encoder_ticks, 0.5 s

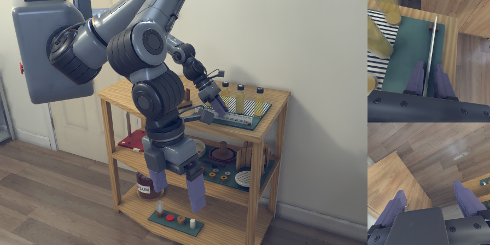R joints 131 20 84 122 66 21 -81, 151 -621 233, 13 -4 -99, -37 92 -9, 94. L joints 89 29 -117 89 -23 -6 -83, 615 41 46, 42 -49 -76, -77 -64 0, 22. Torso joints 513. Base. Camera -54 -1152 659, 34 83 -44, 92 -39 -2
3539,2270,3001,3441,2798,2286,1123,94,3061,2381,718,3056,1788,1976,1103,22,513,0,0,2048

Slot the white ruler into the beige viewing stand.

3539,2270,3001,3441,2798,2286,1123,94,3063,2384,718,3061,1786,1975,1105,0,513,0,0,2048
